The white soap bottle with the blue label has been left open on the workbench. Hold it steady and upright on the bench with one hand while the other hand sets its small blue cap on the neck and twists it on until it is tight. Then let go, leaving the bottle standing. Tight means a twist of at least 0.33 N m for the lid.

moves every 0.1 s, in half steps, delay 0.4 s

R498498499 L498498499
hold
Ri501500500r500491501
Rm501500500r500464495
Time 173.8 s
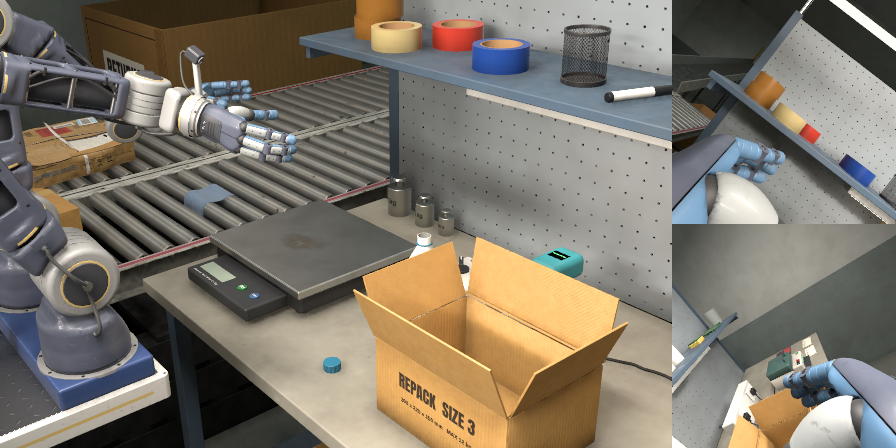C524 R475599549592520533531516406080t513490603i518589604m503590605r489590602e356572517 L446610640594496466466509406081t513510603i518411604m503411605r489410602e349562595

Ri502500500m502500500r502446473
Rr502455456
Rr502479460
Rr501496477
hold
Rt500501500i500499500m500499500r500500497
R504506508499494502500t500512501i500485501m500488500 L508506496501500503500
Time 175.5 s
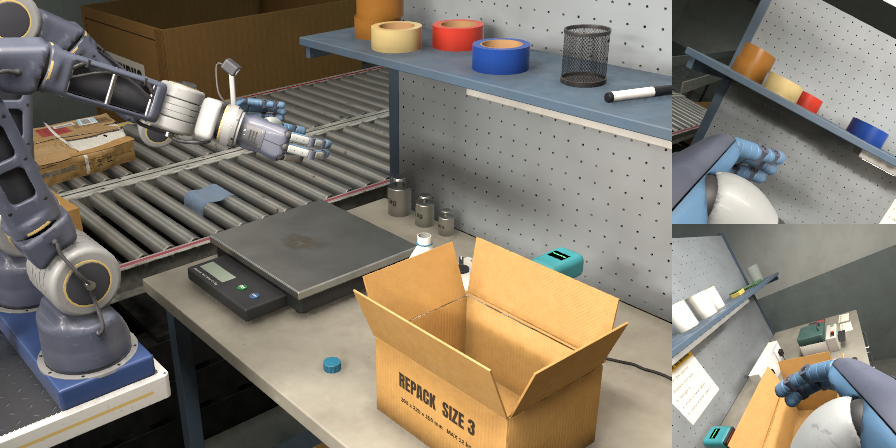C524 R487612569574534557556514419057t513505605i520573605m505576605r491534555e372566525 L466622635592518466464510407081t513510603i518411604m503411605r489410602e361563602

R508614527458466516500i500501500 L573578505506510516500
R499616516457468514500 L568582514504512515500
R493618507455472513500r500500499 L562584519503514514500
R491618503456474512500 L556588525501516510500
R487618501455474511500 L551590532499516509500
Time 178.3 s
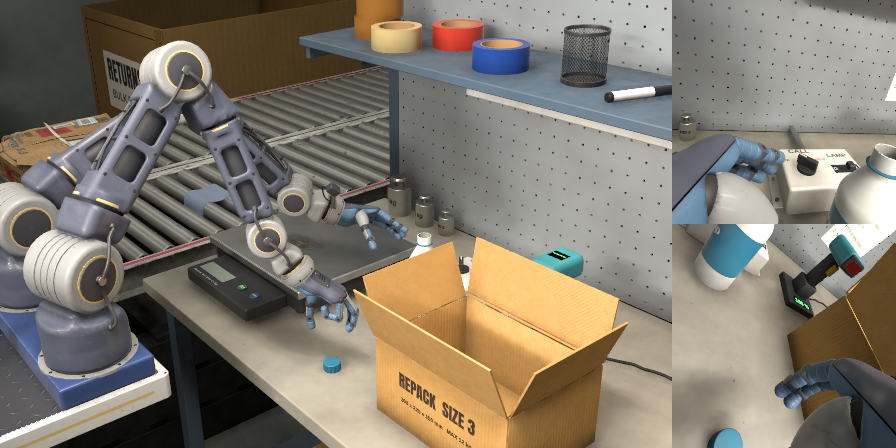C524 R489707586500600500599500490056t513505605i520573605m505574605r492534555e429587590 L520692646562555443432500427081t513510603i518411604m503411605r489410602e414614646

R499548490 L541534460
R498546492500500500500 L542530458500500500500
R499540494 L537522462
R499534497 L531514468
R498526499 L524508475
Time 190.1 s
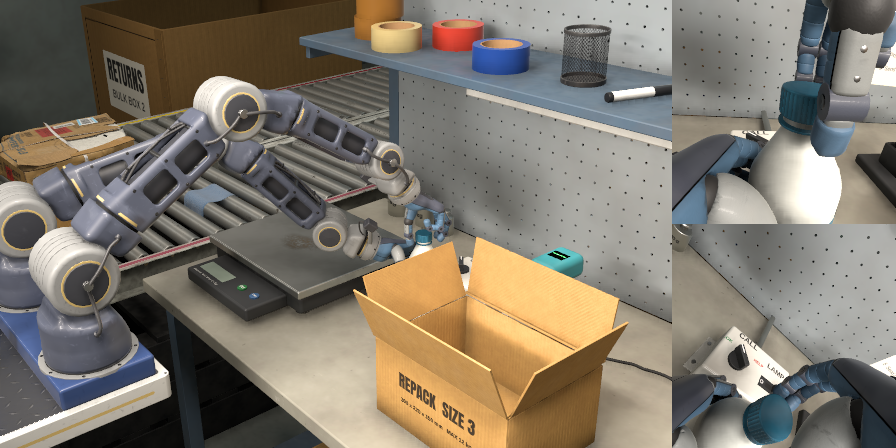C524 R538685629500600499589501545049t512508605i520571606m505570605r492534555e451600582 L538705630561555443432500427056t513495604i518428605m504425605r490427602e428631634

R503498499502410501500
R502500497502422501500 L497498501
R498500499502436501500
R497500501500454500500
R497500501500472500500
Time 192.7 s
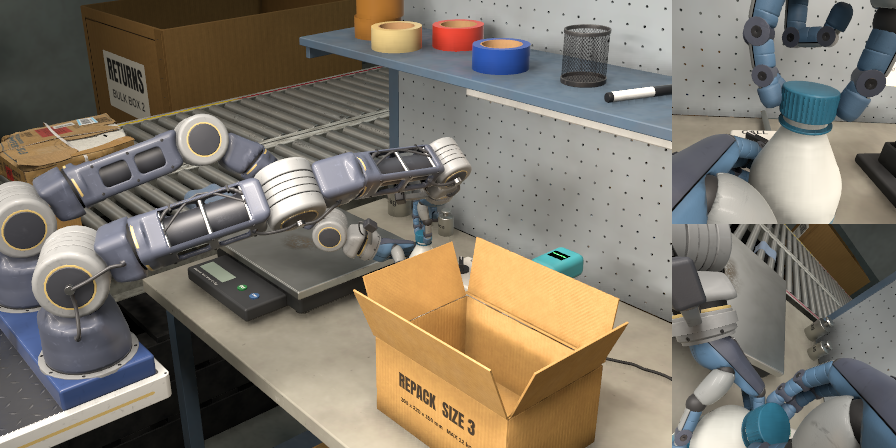C524 R538683631500600500486500599027t512518605i521559606m505558606r492534555e475632563 L538705630561555443432500427056t513495604i518428605m504425605r490427602e428630634

R497496498498550499500r500500498
R496496499498564499500r500500498
R497498498501576498500t503527490r500500498
R498500499501584498500
R497500501500584500500r500500498
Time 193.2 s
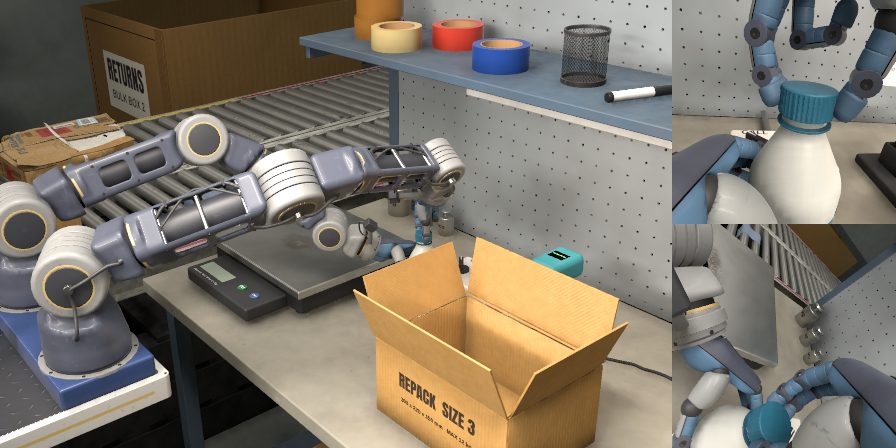C524 R538683631499600500502500600025t512520605i520558605m505557605r492534552e475627560 L538705630561555443432500427056t513495604i518428605m504425605r490427602e428630634

R496500499500584500500
R497500498500582500500
R497500498500580500500r500501498
R498498499500574500500
R497498501497566501500
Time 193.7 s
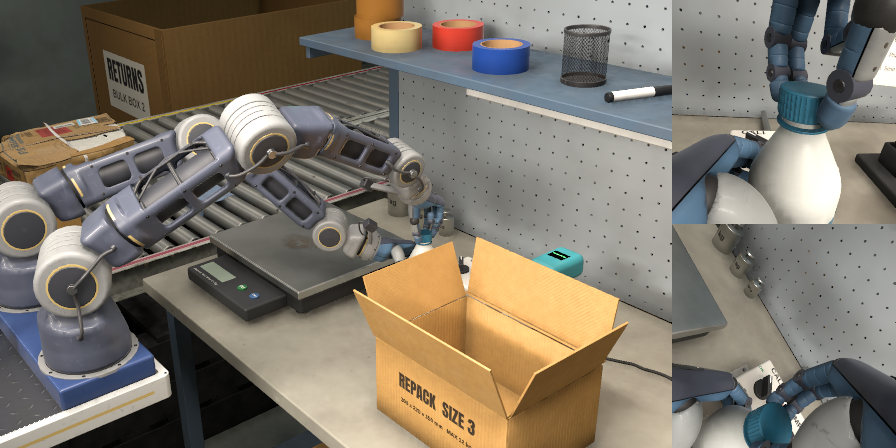C524 R537683631500600500569500573025t511520604i521558606m504557605r492534550e464605563 L538705630561555443432500427056t513495604i518428605m504425605r490427602e428631634

R496498502497556501500
R496496502498544499500t504527491r500501499 L498496499
R497496501498526499500
R497496501500510500500
hold
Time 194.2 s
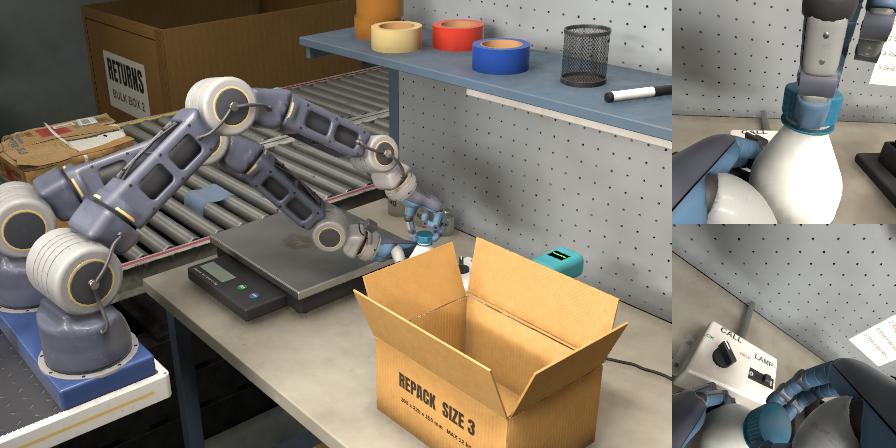C524 R538684630499600500599501513025t511520604i521558606m504557605r492535547e447602590 L538706630561555443432500427056t513495604i518428605m504425605r490427602e428630634

hold
L498498499
hold
hold
hold
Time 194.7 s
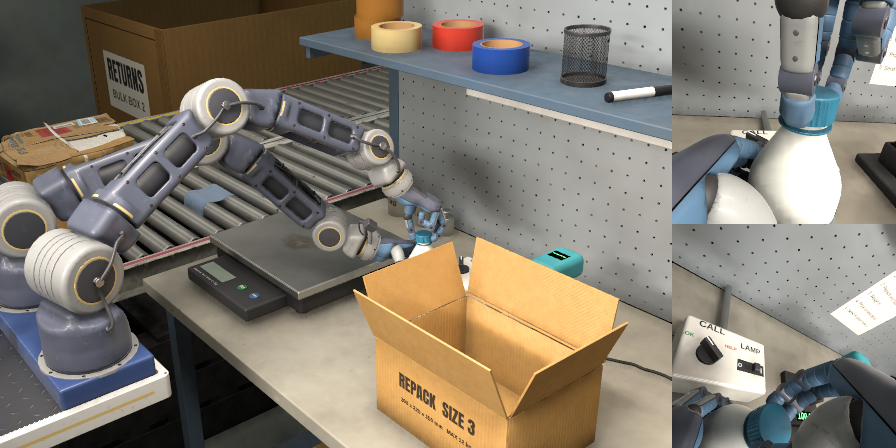C524 R537683631500600500600500497025t511520604i521557606m504557605r492536547e442605598 L538705630561555443432500427056t513495604i518428605m503425605r490427602e428630634

R499496497
hold
Rt505527490i497485495
hold
Rt506531488i497483494m500485494
R497498498t506532487
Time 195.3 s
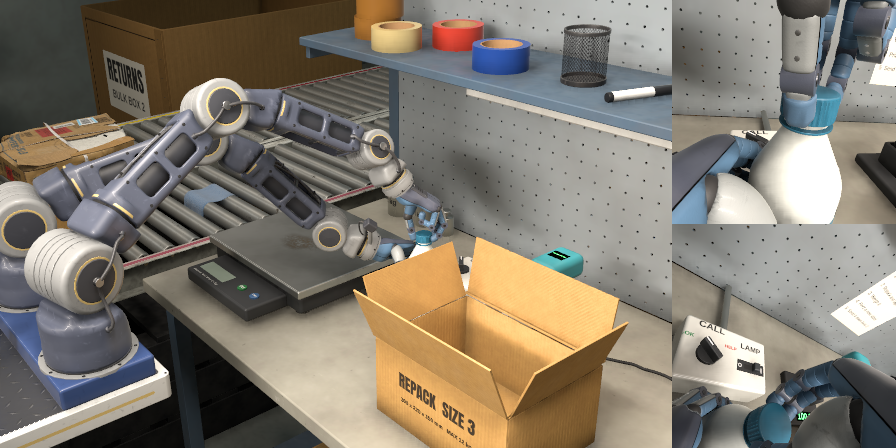C524 R538683630500600500600500497025t511520604i521557606m504557605r492536547e442605598 L538705630561555443432500427056t513495604i518428605m503425605r490427602e428630634

R497498498500504500500m500484493
R496498499500516500500
R497498501500528500500
R496498499500532500500
R497498498500534500500
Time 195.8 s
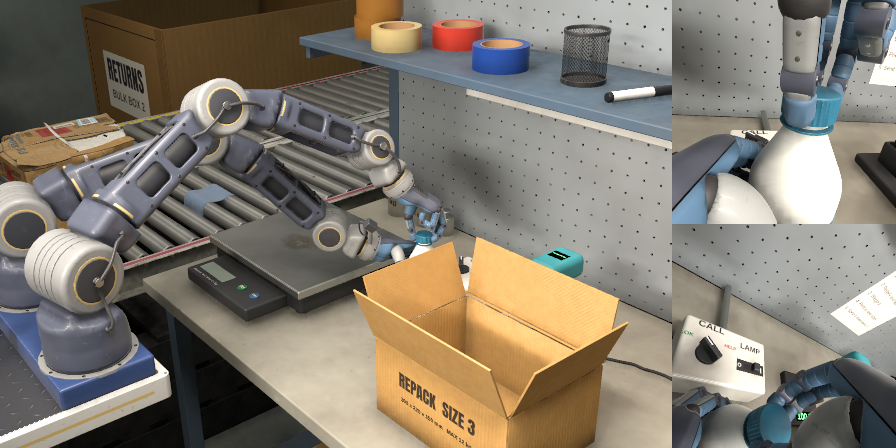C524 R538684630500600500600500497025t512519604i520557605m504557605r492536547e443605598 L538705630561555443432500427056t513495604i518428605m504425605r490427602e428630634

R497498498500534500500
R497498498499534502500
R497498498499534502500 Lt504470496i498514499
R497498498500534500500
R497498498500532500500t512532487
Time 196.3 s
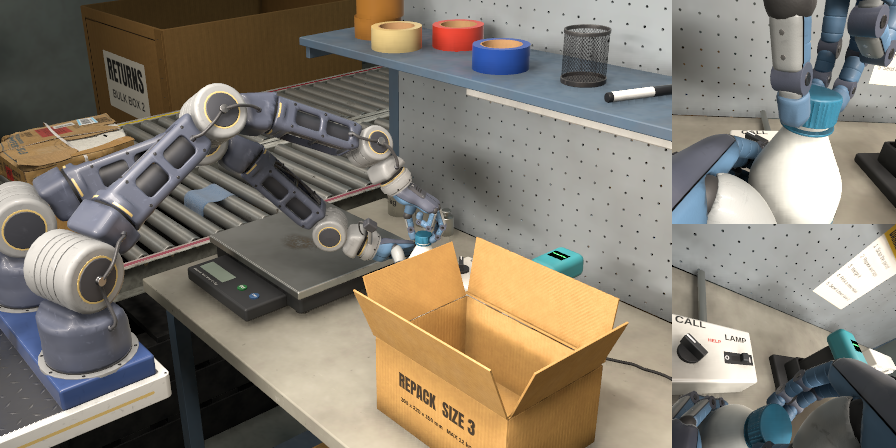C524 R538684630500600500597500474025t510520604i520557605m504557605r492536547e441610603 L538705630561555443431500427056t512495604i518428605m504425605r490426602e428630634

R497500498500532500500
R498498496500530500500t515532487
R497498498500524500500 Lt506470496
Rt518533487
hold
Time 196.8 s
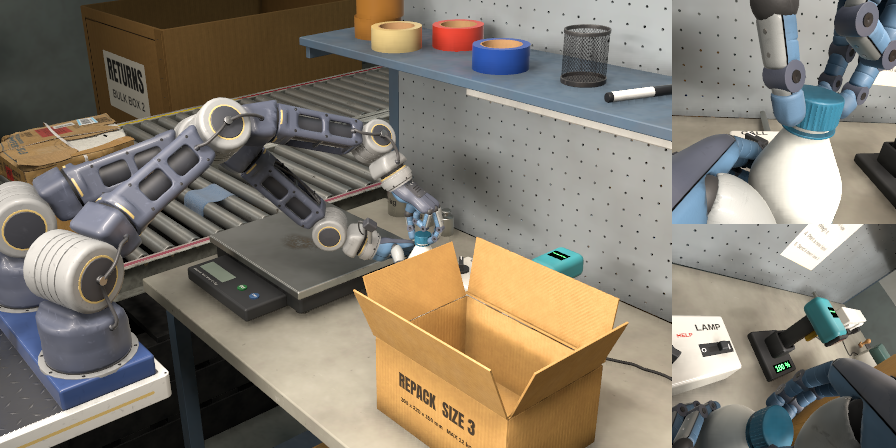C524 R537684630500600500586500449024t505520604i520556605m505558605r492536547e442619607 L538705630561555443431500427056t511495604i518428605m504425605r490426602e428630634

hold
R497500498501512503500t519533486i497484495
R497500498501522503500 Lt507470496m499509499
R497500498500522500500
R497500498500518500500t520533486i496483494m500483493
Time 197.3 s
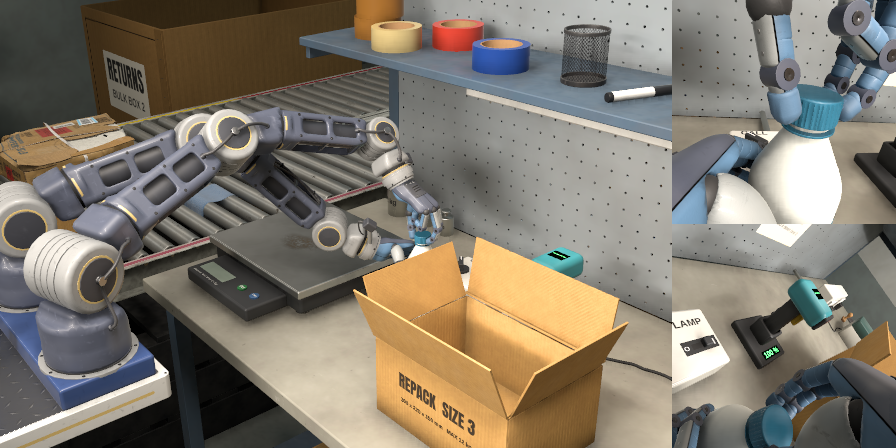C524 R537684630501600500576499435024t505520604i521556605m505558605r492536547e444624608 L538705630561555442431500428056t511495604i518428605m504425605r490426602e428631634

hold
Rt521533486
R497498498500504500500
hold
hold
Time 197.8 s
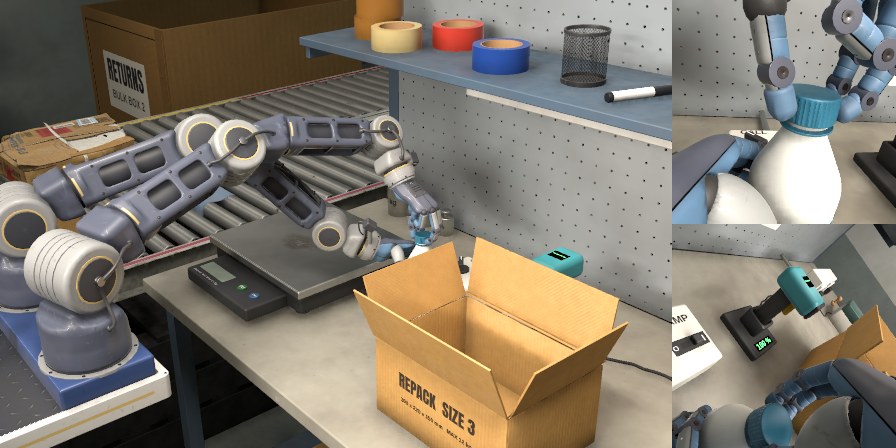C524 R537684630500600500567500425023t505521604i521556605m505557605r492536547e448629607 L538705630561555442431500428056t512495604i518428605m503425605r490426602e428631634

R495500497
hold
Rt512518495i497490497m499491497 Lt503484500i499507500m500505500r500502500
Rt499500500i500499500m500499500 Lt501500500i500500501m500500501r500501500
Rt500498500i500502500m500502500 Lt500502500i500498500m500498500r500498500
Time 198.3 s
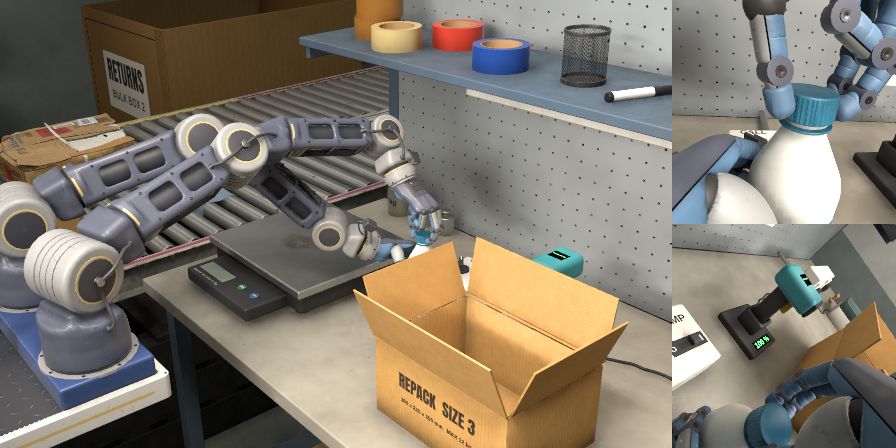C524 R538684630500600500566499425023t506520604i521556605m506557605r492536547e449630606 L538705630560555442431500428056t513495604i518428605m503425605r490426602e428631635

Rt501496500i500505500m500504500 Lt500503500i500496500m500496500r500495500
Rt504490500i500511500m500511500r500499502 Lt500509499i500489499m500489499r500489500
Rt507481500i500520499m500521499r500499504 Lt500515497i500484498m500487499r500485500
Rt506487500i499515499m500515499r500499504 L498496499500500500500t500512499i500488499
Ri498508500m500507500r500499505 Lt500506499m500495500
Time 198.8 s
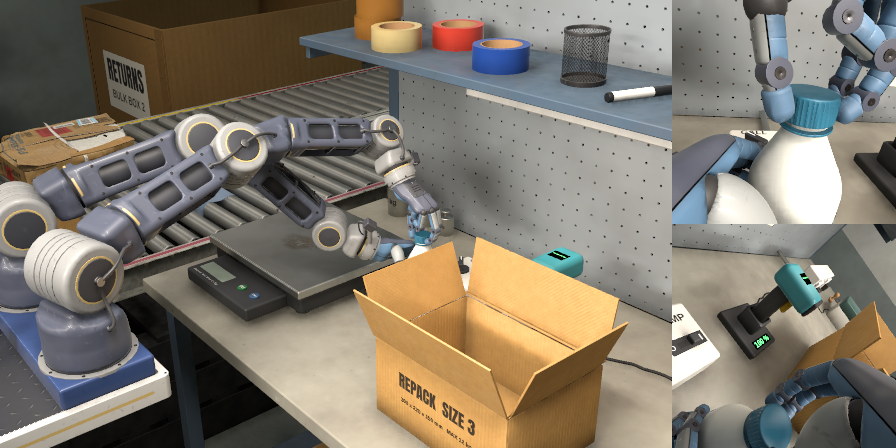C524 R537684630500600500565500424026t504518604i522557605m505558605r492536547e448630607 L538705630561554442431500427060t513498604i518427606m503424606r490426602e428631634

Rt502500500i499500500m500499500r500499505
Lt500498501
Ri500499500m500499500r500500503
hold
R498494499
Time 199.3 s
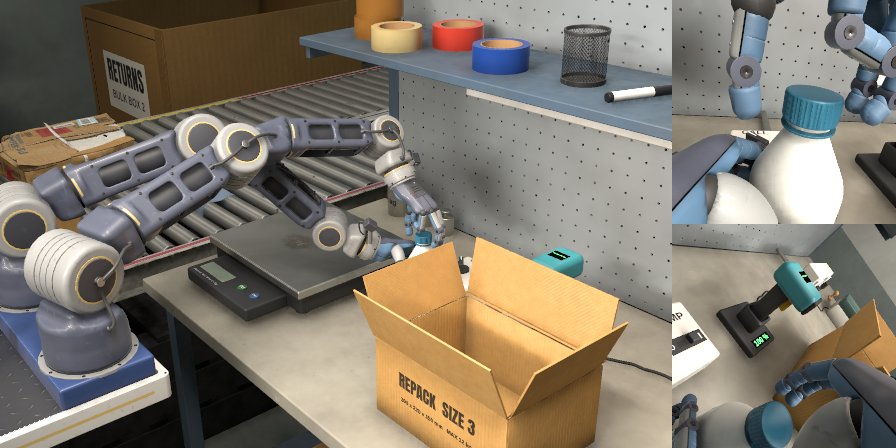C524 R537684630500600500565500424061t511503604i521576605m506577605r492534551e449630606 L538705630561555443432500427081t512513602i518410604m503411605r489410603e428630634

R498488499
R498478499 L499498497
R498466499
R499448494499498497500
R504430491497492493500
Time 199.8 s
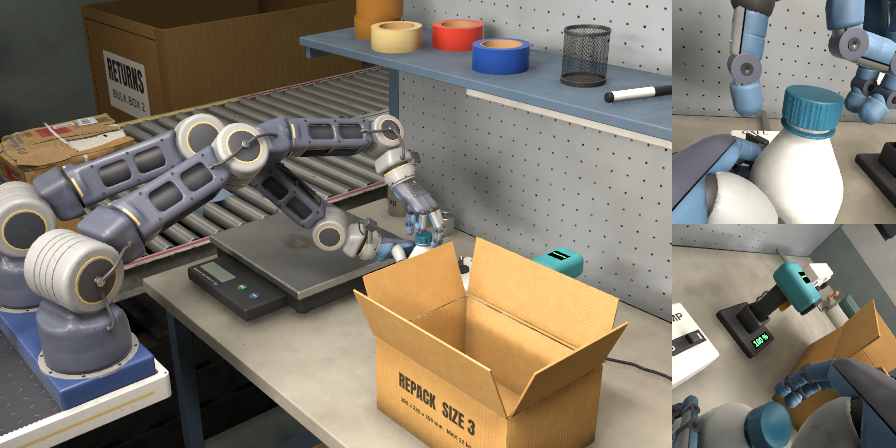C524 R537683630500600500565500424058t512504604i520575605m505575605r492534556e449630606 L538705630561555443432500427081t512510603i518412605m503410605r489410603e428630634

R511430483493484486500
R520446473489476476500
R525460469487470472500 L497496501
R527468467486468471500 L493496503
R525474466486468471500 L488494507e496492502
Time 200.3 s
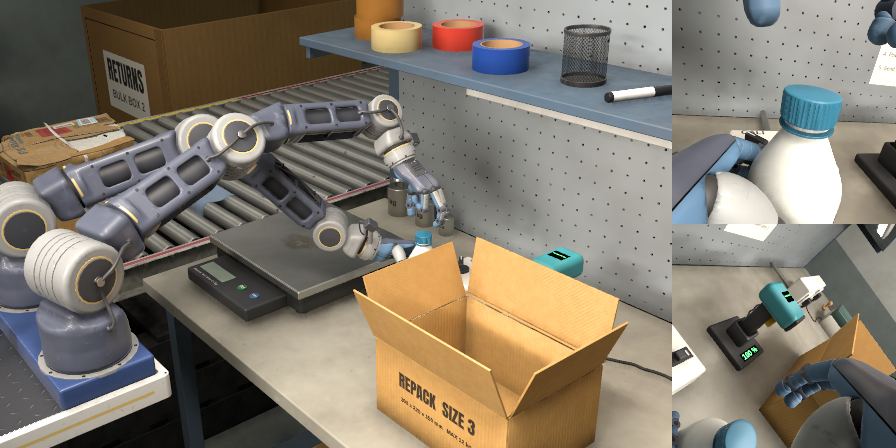C524 R539671629504600498568496427058t512504604i520575605m505575605r492534556e448625605 L538705630561555443432500427081t512510603i518412605m503410605r489410603e428631634

R525476466487470470500 L482492512e493488507
R527476467487470470500 L474486521e485482519
R527476467487468470500 L462482532e476474529
R527478467488468471500 L451474542e466466537
R527478467487468472500 L444466549e457460543
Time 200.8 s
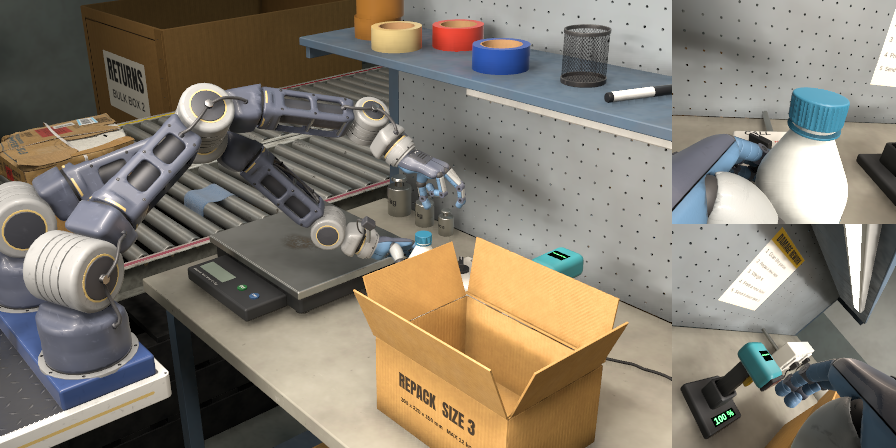C524 R547662620530595491581469450058t512504604i520575605m505575605r492534556e435612608 L537705631561555443432500427081t512510603i518412605m503410605r489410603e428630634

R525478469487470472500 L444460549e452460547
R520480473489474476500 L451460542e452466543
R517486478492480480500 L461466534e461476534
R514488483494484484500 L469474525e469482525
R509490487496488488500 L476480518e479488517
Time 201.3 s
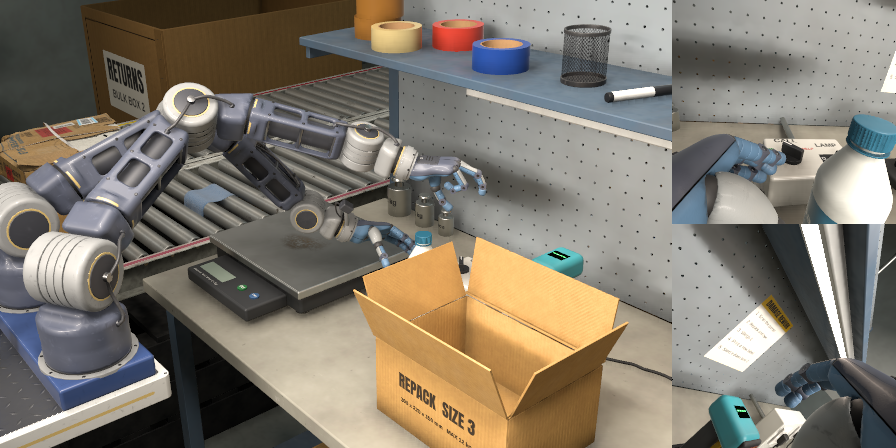C524 R555655611557582493579443480058t512504604i520575605m505575605r492534556e428613613 L525698642561555443432500427081t512510603i518412605m503410605r489410603e420621642

R505492489496492492500 L484486509e486492510
R502494494498496496500 L491492506e494498506
L496496502
hold
R498498499
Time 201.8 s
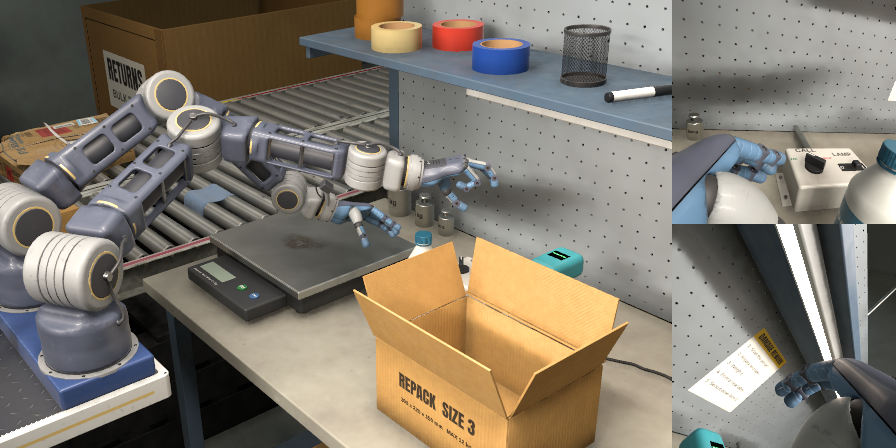C524 R560652607570572498572430496058t512504604i520575605m505575605r492534556e429625618 L516691649561554443432500427081t512510603i518412605m503410605r489410603e410614650

hold
hold
hold
L499500497
hold
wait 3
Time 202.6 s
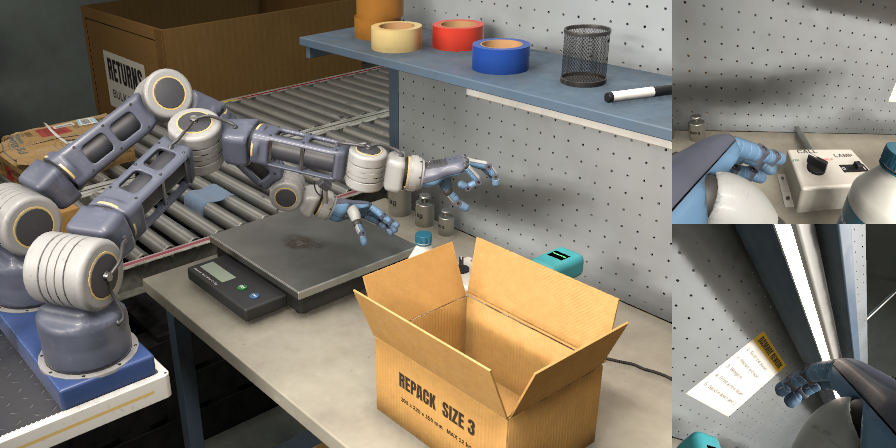C524 R560652606570571498571430497058t512504604i520575605m505575605r492534556e429626618 L516691650561555443432500427081t512510603i518412605m503410605r489410603e409613650

hold
hold
hold
hold
hold
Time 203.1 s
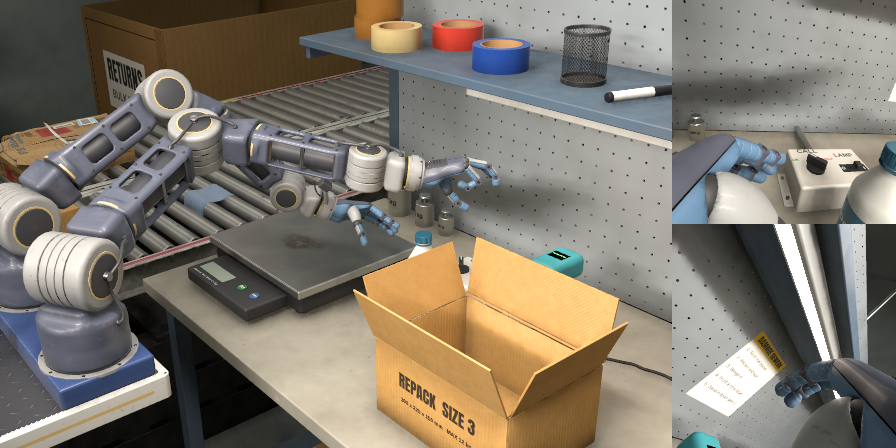C524 R560652606570571498571430497058t512504604i520575605m505575605r492534556e429626618 L516691650561555443432500427081t512510603i518412605m503410605r489410603e409613650

hold
hold
hold
hold
hold
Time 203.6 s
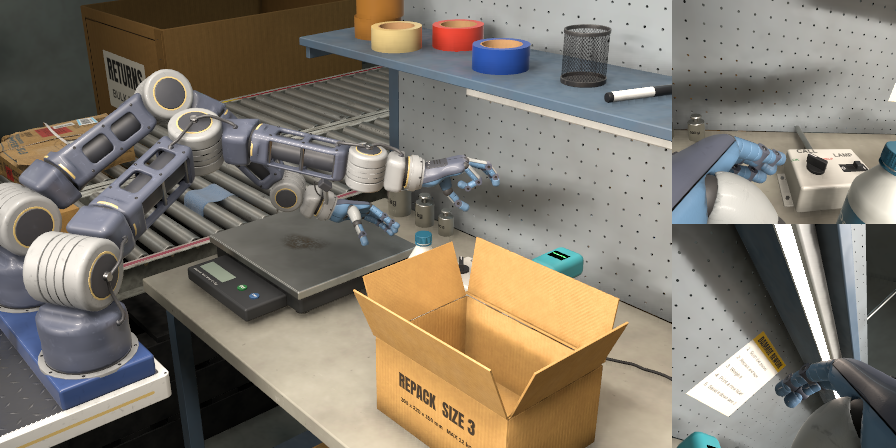C524 R560652606570571498571430497058t512504604i520575605m505575605r492534556e429626618 L516691650561555443432500427081t512510603i518412605m503410605r489410603e409613650

done
